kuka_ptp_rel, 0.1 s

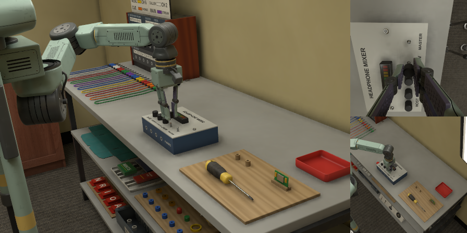R joints -65 106 78 123 69 91 32, 609 -2 108, -1 0 -100, -100 5 1, 18. Torso joints 610. Base. Camera -8 -1182 576, 44 83 -34, 86 -50 -8

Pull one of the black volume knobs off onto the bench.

PTP_REL {A1 -0.32, A2 0.12, A3 -0.39, A4 -0.19, A5 -0.31, A6 0.30, A7 0.38}
GRIP(9.9)
